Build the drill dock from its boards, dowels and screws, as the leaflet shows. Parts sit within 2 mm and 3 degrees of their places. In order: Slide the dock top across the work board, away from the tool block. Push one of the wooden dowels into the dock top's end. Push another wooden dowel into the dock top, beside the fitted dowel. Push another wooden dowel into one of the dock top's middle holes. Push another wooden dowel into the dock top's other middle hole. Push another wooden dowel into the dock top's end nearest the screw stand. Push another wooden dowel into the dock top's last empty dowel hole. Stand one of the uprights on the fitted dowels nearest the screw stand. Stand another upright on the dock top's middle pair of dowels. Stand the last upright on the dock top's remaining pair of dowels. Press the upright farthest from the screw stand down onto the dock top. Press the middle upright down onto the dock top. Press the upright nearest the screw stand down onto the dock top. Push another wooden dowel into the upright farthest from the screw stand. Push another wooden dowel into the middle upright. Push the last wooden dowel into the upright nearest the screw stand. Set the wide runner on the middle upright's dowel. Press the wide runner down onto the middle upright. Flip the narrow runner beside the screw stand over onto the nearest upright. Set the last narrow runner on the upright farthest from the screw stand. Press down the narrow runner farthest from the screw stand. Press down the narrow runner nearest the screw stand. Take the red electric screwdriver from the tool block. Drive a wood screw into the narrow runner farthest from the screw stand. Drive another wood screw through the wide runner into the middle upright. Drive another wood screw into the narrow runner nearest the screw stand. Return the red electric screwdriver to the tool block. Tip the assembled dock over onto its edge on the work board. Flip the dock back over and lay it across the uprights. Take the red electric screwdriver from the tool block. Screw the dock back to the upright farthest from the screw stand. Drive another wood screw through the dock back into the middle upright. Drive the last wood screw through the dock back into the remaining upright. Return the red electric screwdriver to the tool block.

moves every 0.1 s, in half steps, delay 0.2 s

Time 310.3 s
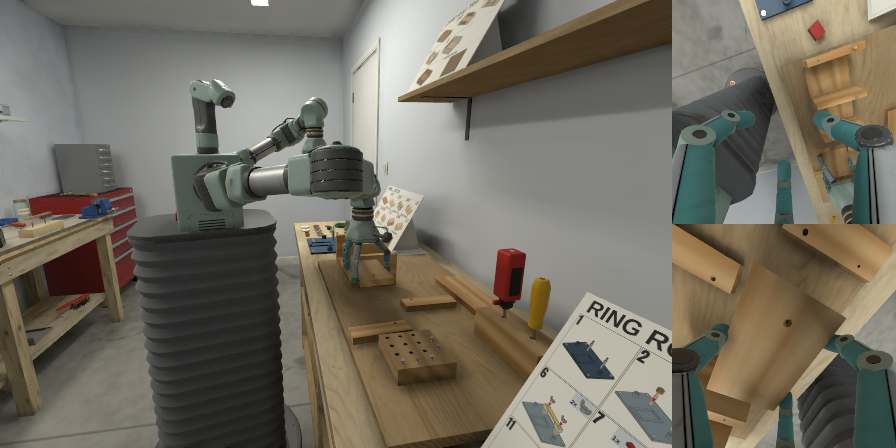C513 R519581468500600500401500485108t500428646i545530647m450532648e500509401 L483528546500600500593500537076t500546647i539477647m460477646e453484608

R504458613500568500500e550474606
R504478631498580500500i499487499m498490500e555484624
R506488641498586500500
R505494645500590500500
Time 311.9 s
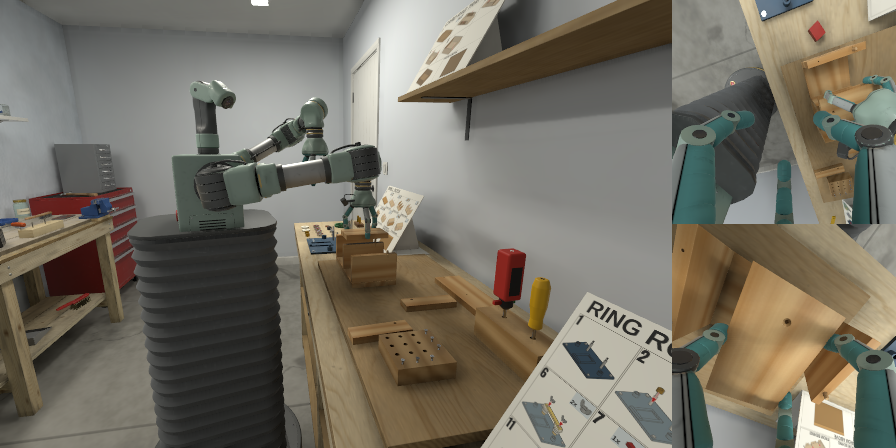C513 R525573539499600500482500598108t500427646i545529647m449531648e516510469 L483528547500600500593500537076t500546647i539477647m460477646e453484608

hold
hold
hold
R498498496
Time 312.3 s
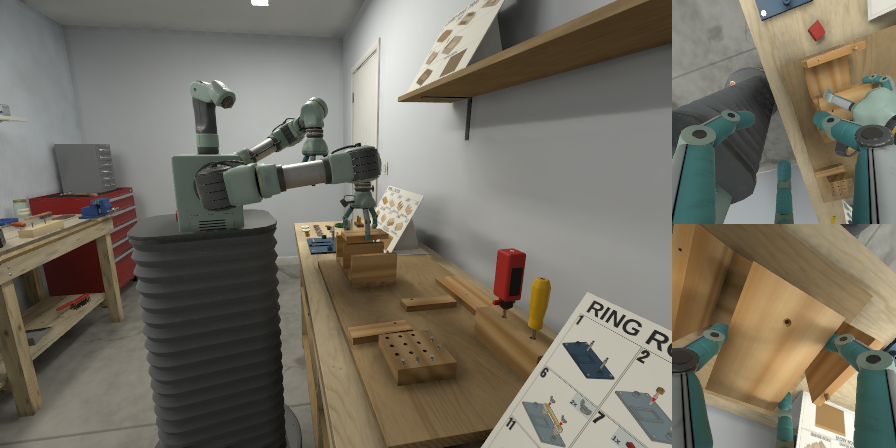C513 R525574539500600500482500598108t500427646i545529647m449531648e516510469 L483528546500600500593500537076t500546647i539477647m460477646e453484608

hold
hold
hold
hold
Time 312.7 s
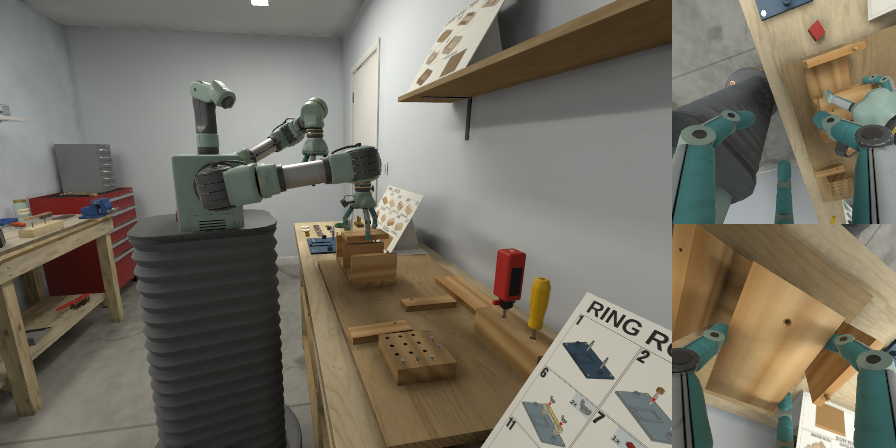C513 R525574539500600500482500598108t500427646i545529647m449531648e516510469 L483528546500600500593500537076t500546647i539477647m460477646e453484608

R496504500504502500500
R494512500506504502500
R494518500506504502500
R496518500
R498520500
R498526498
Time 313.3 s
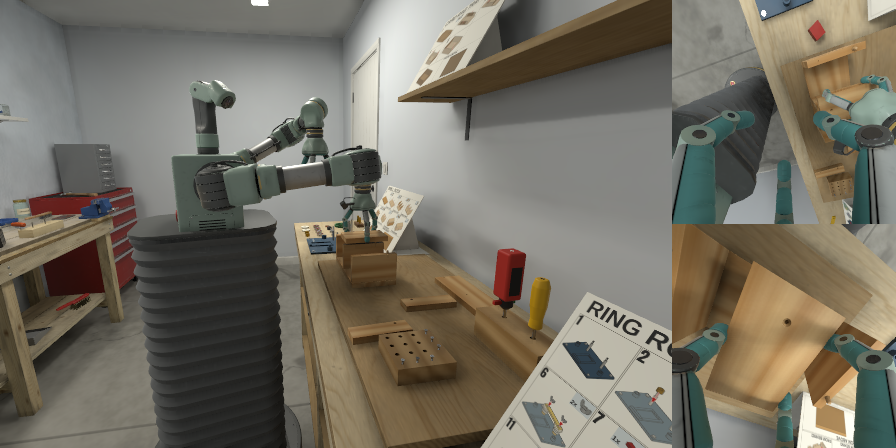C513 R524576539499600502484498599108t500427646i545529647m449531648e517512468 L483528546500600500593500537076t500546647i539477647m460477646e453484608

R498524498
hold
R500512498
hold
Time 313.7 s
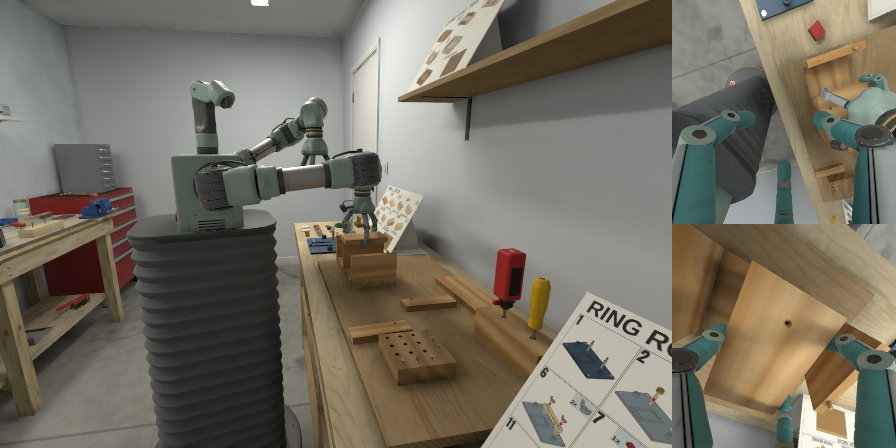C513 R524578539499600502484497599110t500427646i545529647m447532647e517514468 L483528546500600500593500537076t500546647i539477647m460477646e453484608

hold
hold
hold
R498496498
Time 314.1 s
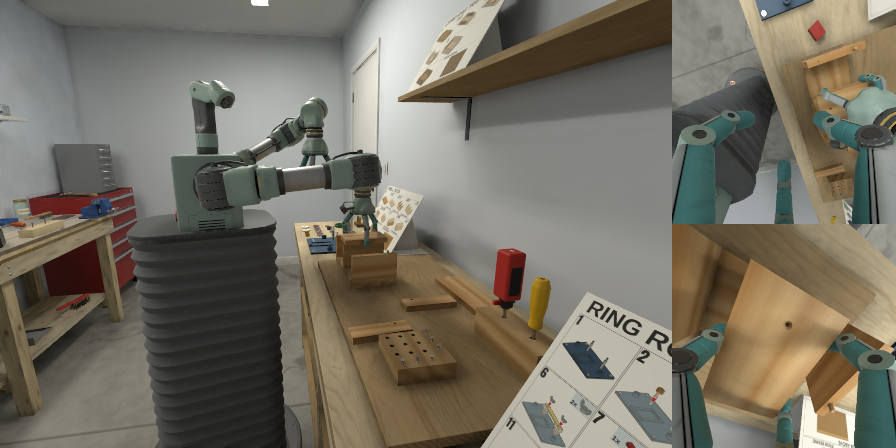C513 R524579539499600502484497599110t500427646i546529647m446532647e517515468 L483528546500600500593500537076t500546647i539477647m460477646e453484608

R498484498
R498474498
R498468498
hold
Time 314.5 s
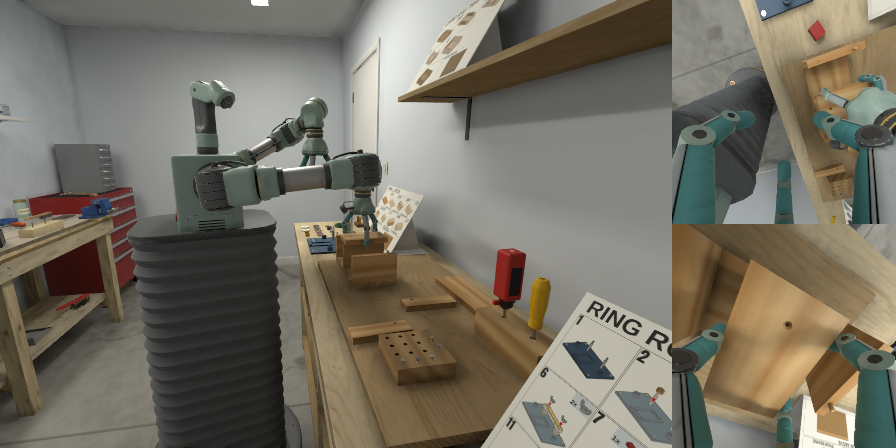C513 R524579539499600502484497599111t500428646i546529647m446532647e517514468 L483528546500600500593500537076t500546647i539477647m460477646e453484608

R494482498
R494492498
R496496500
hold
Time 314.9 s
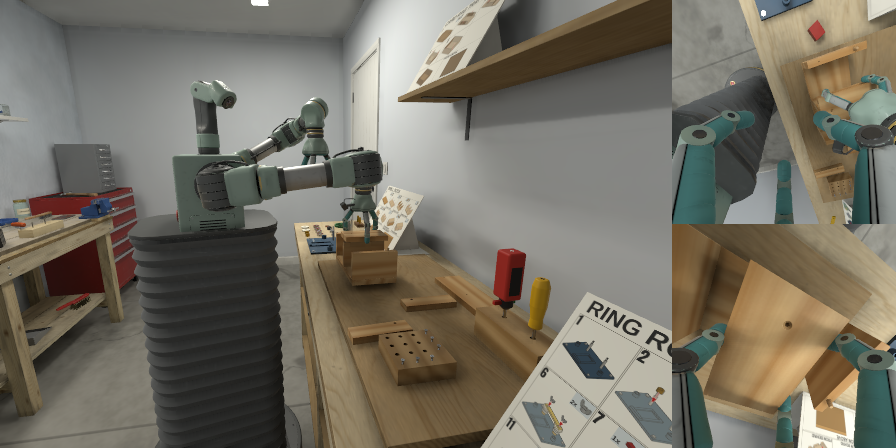C513 R524576539499600503484497599111t500428646i546529647m446532647e517513467 L483528546500600500593500537076t500546647i539477647m460477646e453483608

hold
hold
hold
R496492498t501518503i498488500m501490501
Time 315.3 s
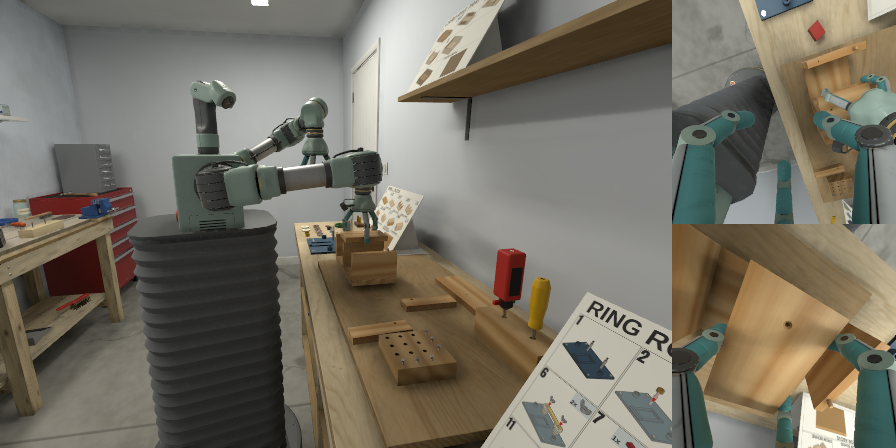C513 R524577539499600503484497599111t500428646i546529647m446532647e517513467 L483528546500600500593500537076t500546647i539477647m460477646e453483608

R496494496502500498500
R494498494504500496500
R496504494504500496500
R496508496
R496514496
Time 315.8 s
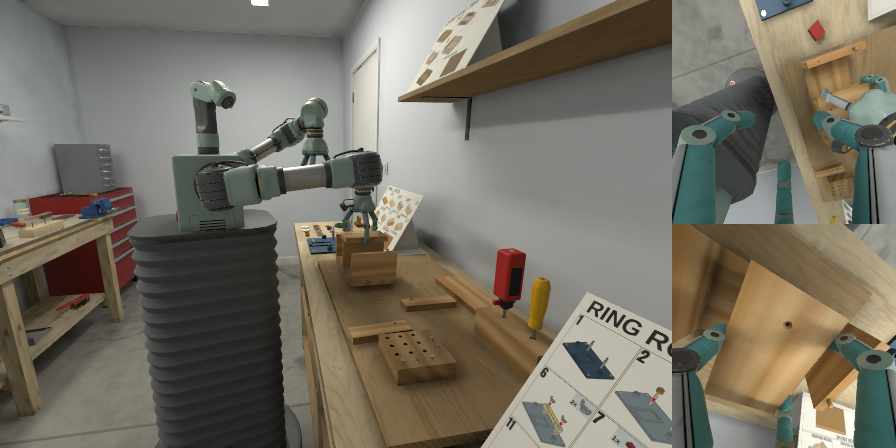C513 R524577539499600504484496599111t500428646i546530647m446532648e517513466 L483528546500600500593500537076t500546647i539477647m460477646e453484608

R496514498
R496514498
hold
hold
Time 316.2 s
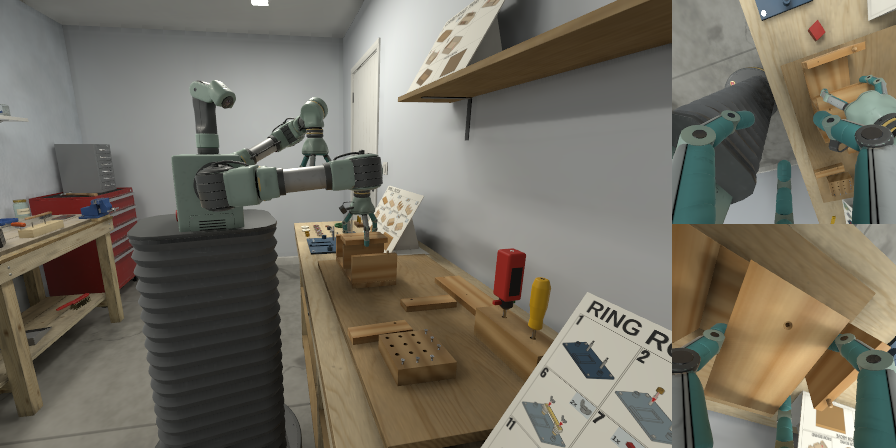C513 R524578538501600505484495599111t500428646i546530647m446532648e517515465 L483528546500600500593500537076t500546647i539477647m460477646e453483608

hold
hold
R496496498500500500500
R496482498
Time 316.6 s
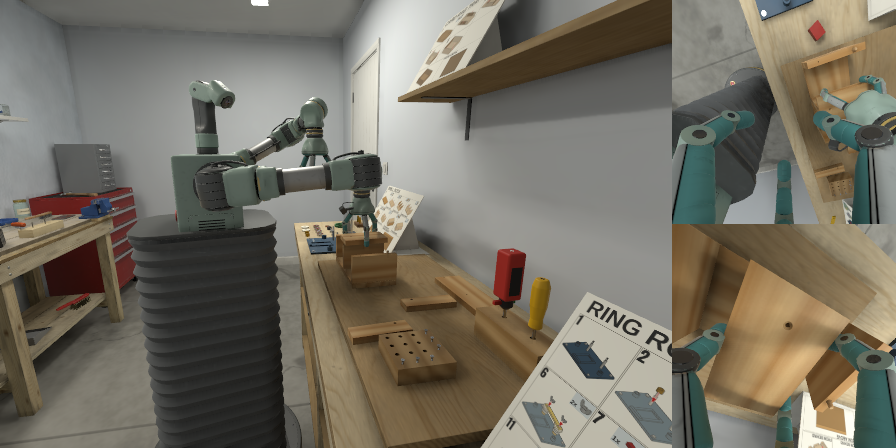C513 R524579538501600505484495599111t500428646i546530647m446532648e517515465 L483528546500600500593500537076t500546647i539477647m460477646e453484608

R496468498
R496460498
hold
R496480498500500498500
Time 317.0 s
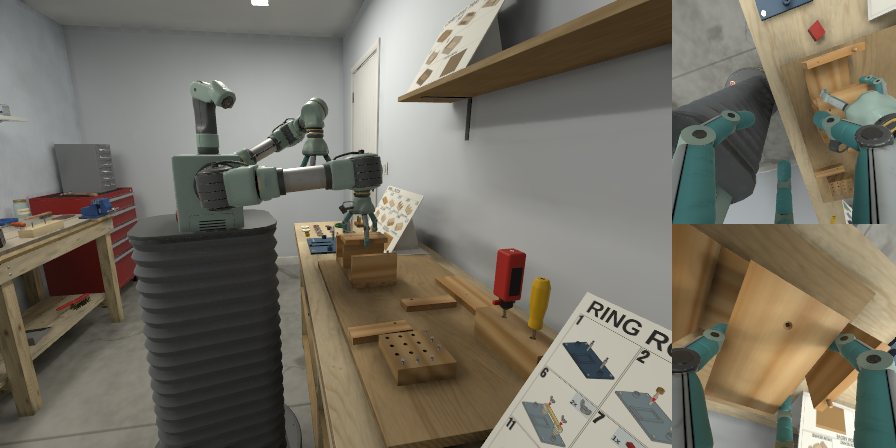C513 R524578538500600505484495599111t500428646i546530647m446532648e517514465 L484528546500600500593500537076t500546647i539477647m460477646e453484608

R496492500
hold
R498494500
hold
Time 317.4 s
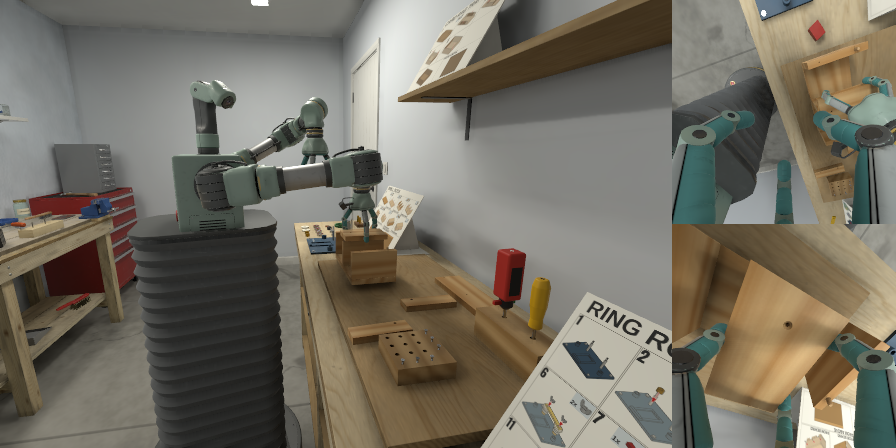C513 R524575538501600506484495599111t500428646i546530647m446532648e517512465 L483528546500600500593500537076t500546647i539477647m460477646e453483608

hold
hold
hold
R498500498
R498508498500500498500
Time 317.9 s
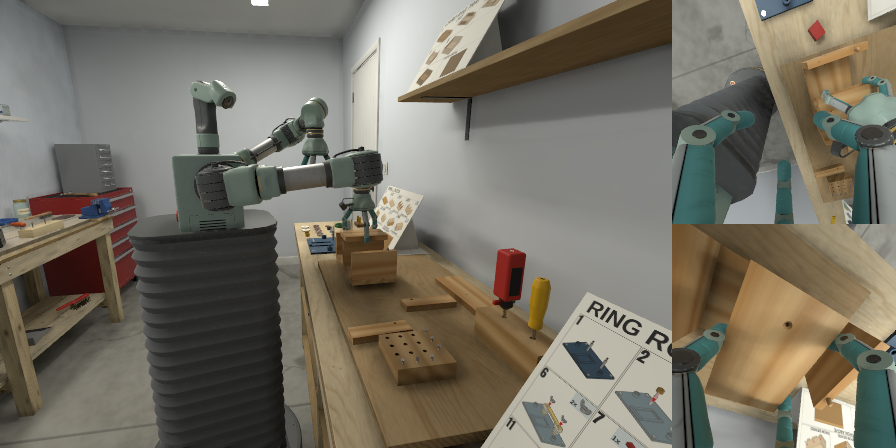C513 R524575538501600506484495599111t500428646i546530647m446532648e517513465 L483528546500600500593500537076t500546647i539477647m460477646e453484608

R498514498
R496516498
R496516498
R496518498
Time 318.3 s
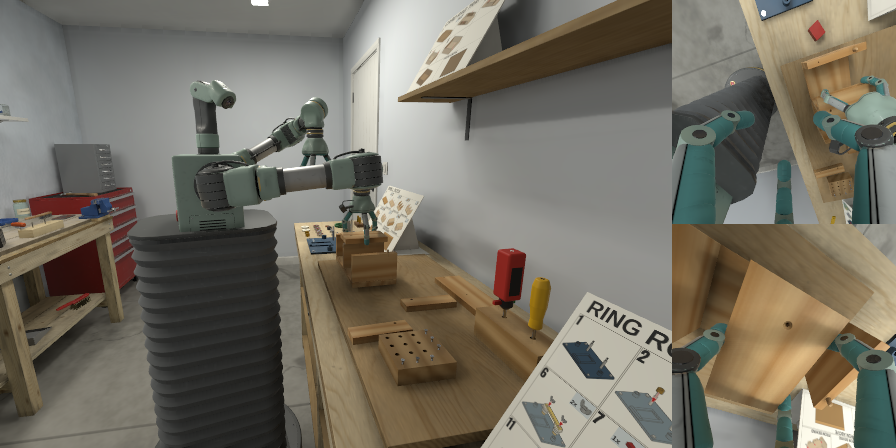C513 R524577538501600506484494599111t500428646i546530647m446532648e517514464 L483528546500600500593500537076t500546647i539477647m460477646e453484608

R496518498
hold
hold
hold
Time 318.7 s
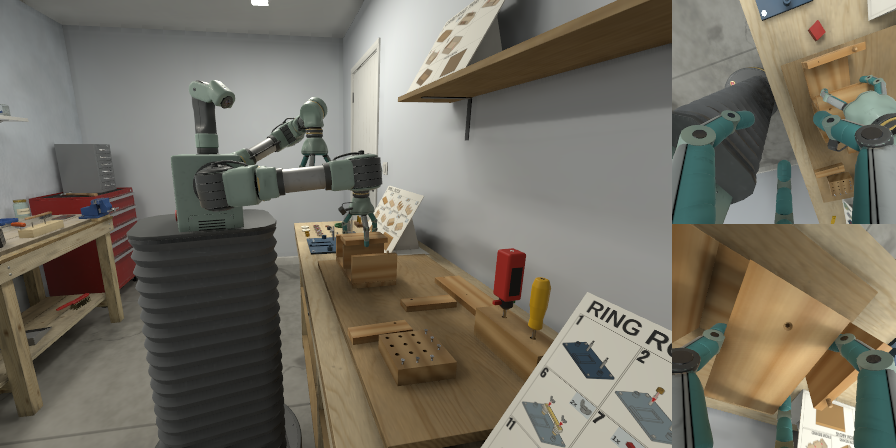C513 R524579538503600506484494599111t500428646i546530647m446532648e517515464 L483528546500600500593500537076t500546647i539477647m460477646e453484608

hold
hold
R498498498m502489500
R498484498500500500500
R496472498
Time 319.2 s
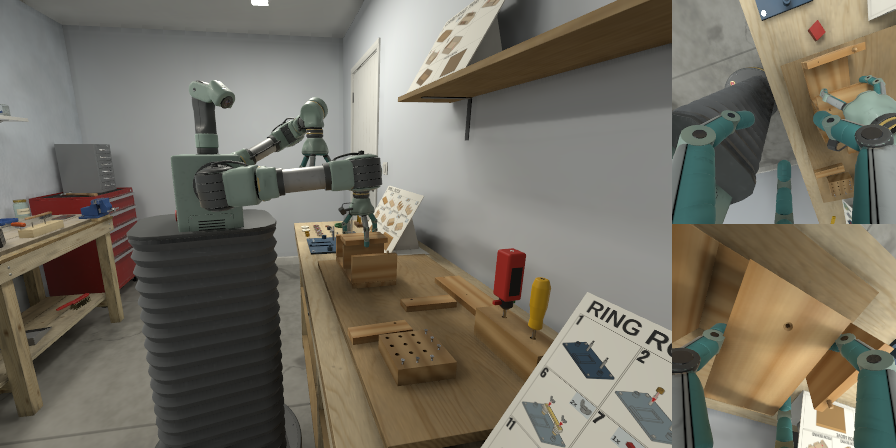C513 R524579538502600506484495599111t500428646i546530647m446532648e517515465 L483528546500600500593500537076t500546647i539477647m460477646e453484608

R496464500500500498500
hold
R494480498
R494492498
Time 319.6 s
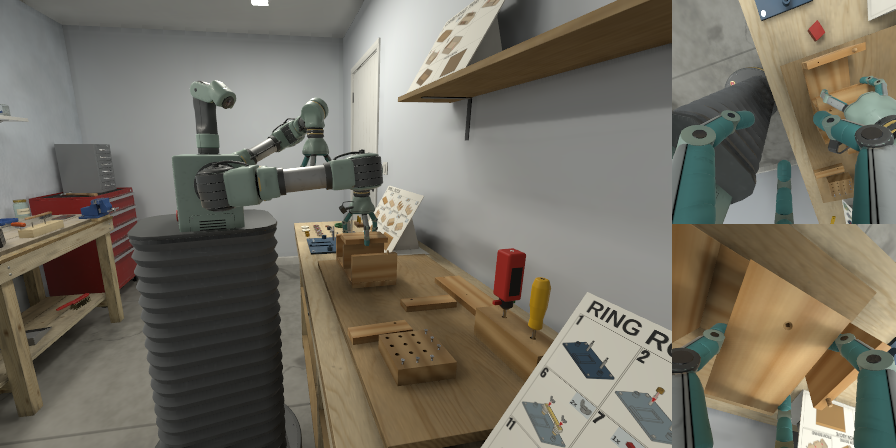C513 R524577538502600506484495599111t500428646i546530647m446532648e517514464 L484528546500600500593500537076t500546647i539477647m460477646e453484608

hold
hold
hold
hold
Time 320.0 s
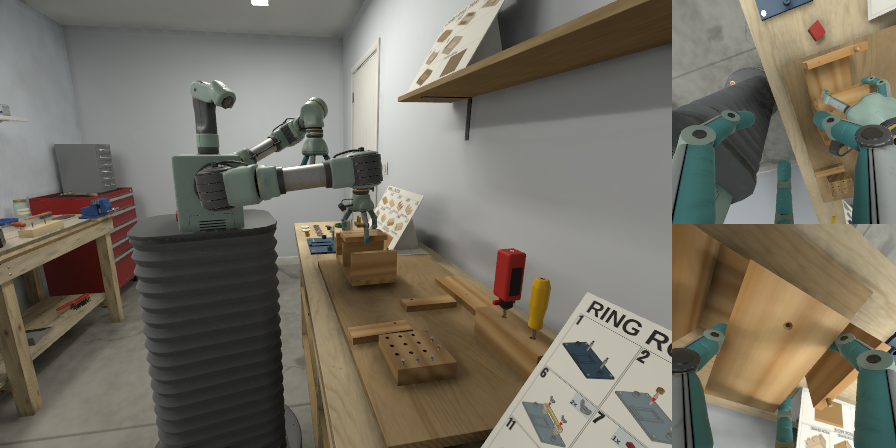C513 R524576538503600506484495599111t500428646i546530647m446532648e517513464 L483528546500600500593500537076t500546647i539477647m460477646e453483608

hold
hold
hold
hold
R496492500
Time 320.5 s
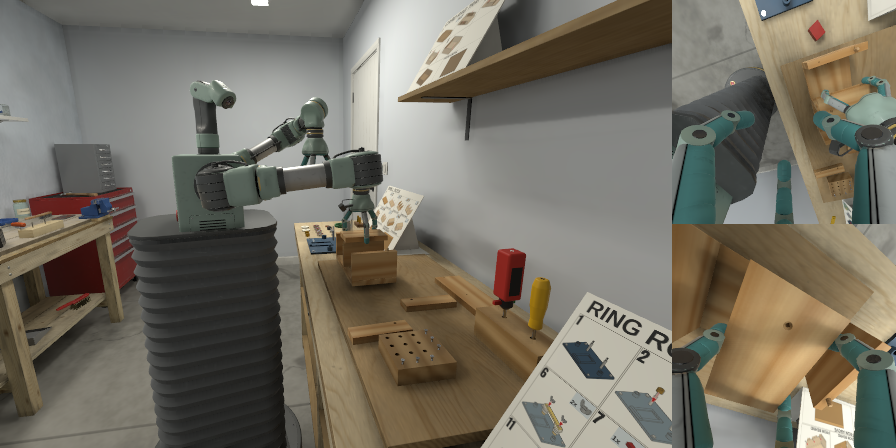C513 R524576538503600506484495599111t500428646i546530647m446532648e517513464 L483528546500600500593500537076t500546647i539477647m460477646e453484608

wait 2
R496498498
R498506498
R498510498
R498512498
R498514498
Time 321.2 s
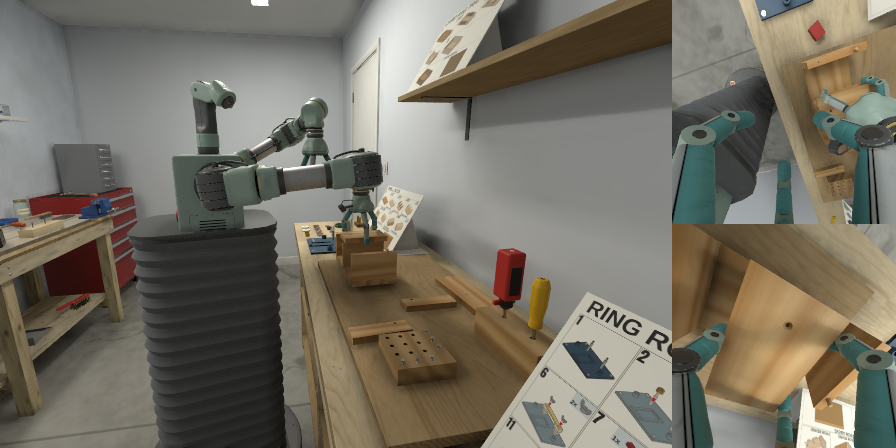C513 R524577538503600506484495599111t500428646i546530647m446532648e517513464 L483528546500600500593500537076t500546647i539477647m460477646e453484608

R496518498
R496518498
hold
hold
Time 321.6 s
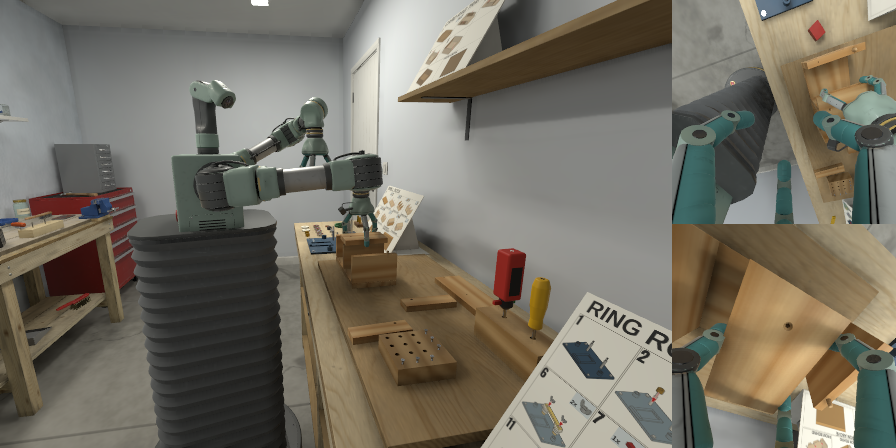C513 R524579538503600506484494599111t500428646i546530647m446532648e517515464 L483528546500600500593500537076t500546647i539477647m460477646e453483608

hold
R498512498500502502500
hold
hold
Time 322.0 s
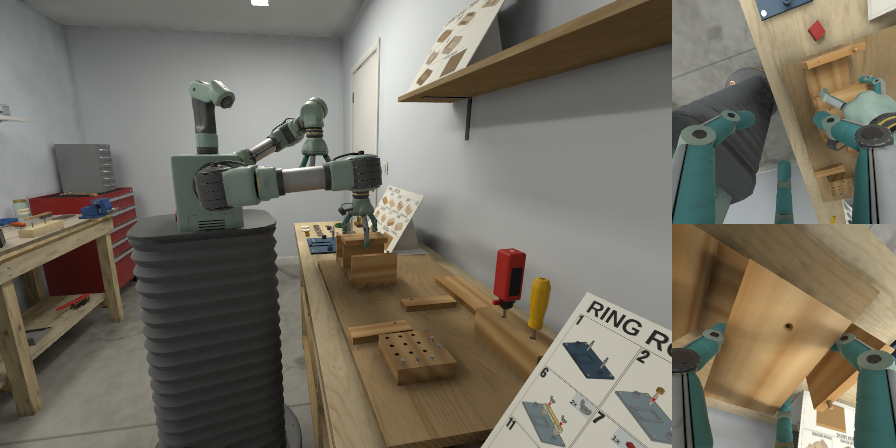C513 R524579538503600506484495599111t500428646i546530647m446532648e517515465 L483528546500600500593500537076t500546647i539477647m460477646e453484608

hold
R496498498
R496484498498500500500
R496472498
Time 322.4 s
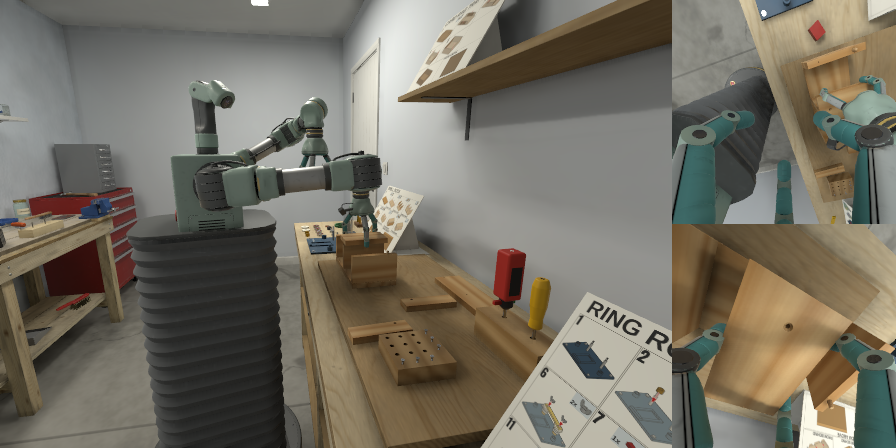C513 R524579538503600506485495599111t500428646i546530647m446532648e517515465 L483528546500600500593500537076t500546647i539477647m460477646e453484608

R496464498
R494468500
R494480500
hold
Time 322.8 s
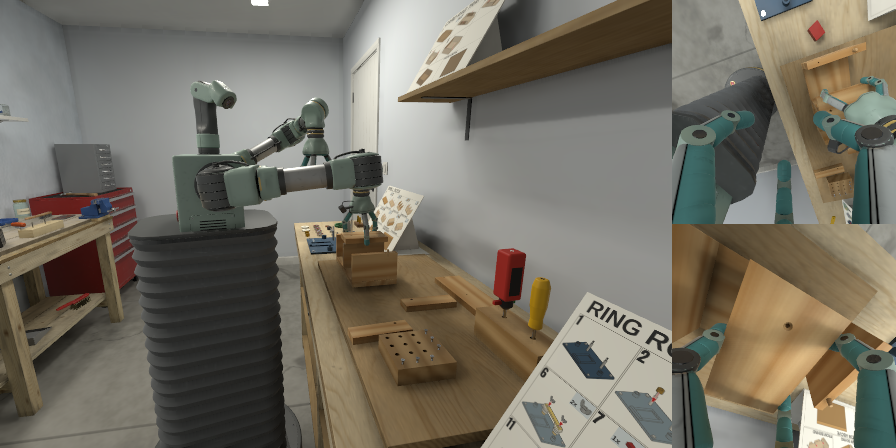C513 R524577538503600505485495599111t500428646i546530647m446532648e517514465 L484528546500600500593500537076t500546647i539477647m460477646e453484608

hold
R498494500
hold
hold
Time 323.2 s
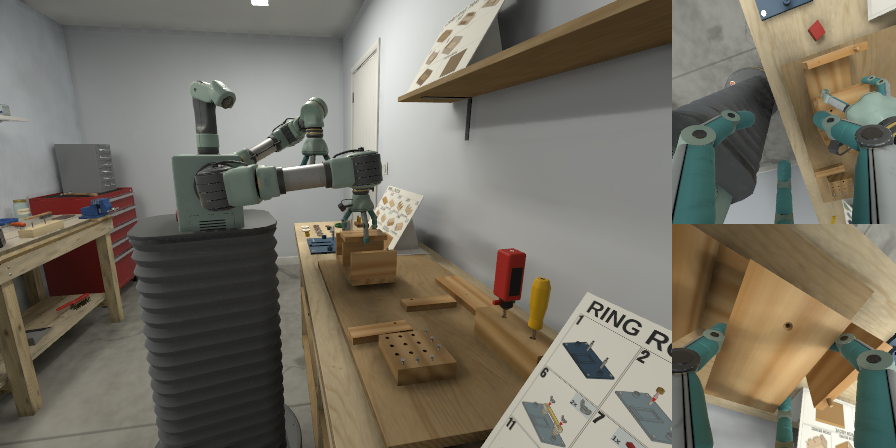C513 R524576538503600505485495599111t500428646i546530647m446532648e517513465 L483528546500600500593500537076t500546647i539477647m460477646e453483608

hold
R496498496500498498500
R496506496
R498512496
R498514496
